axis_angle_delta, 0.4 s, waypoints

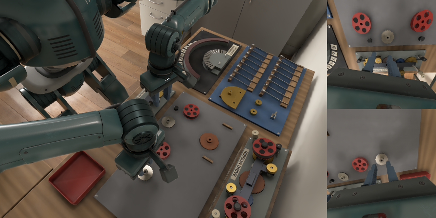R 472 -164 56, 0 0 -100, -1 -100 0, 27. L 392 28 67, 0 0 -100, -27 -96 0, 32. Base. Camera 604 -290 550, -31 49 -81, 82 57 2

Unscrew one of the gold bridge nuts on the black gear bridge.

right position: 0.0 0.0 0.1
left position: -2.7 1.3 0.3; rotation: 0.03 0.03 -1.00 9.3
base: 0.0 0.0 0.0
